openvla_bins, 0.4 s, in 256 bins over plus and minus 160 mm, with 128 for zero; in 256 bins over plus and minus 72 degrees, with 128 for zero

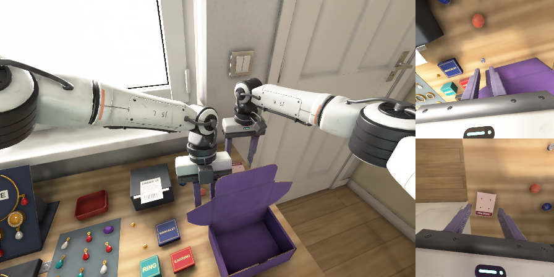R 113 76 651, 0 80 60, -99 9 -12, 72. L -3 199 488, 5 93 37, 99 -11 14, 25. Base. Camera 515, 0 -80 -60

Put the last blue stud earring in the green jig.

128 128 128 128 128 128 143 128 130 130 128 128 128 49 128 128 128
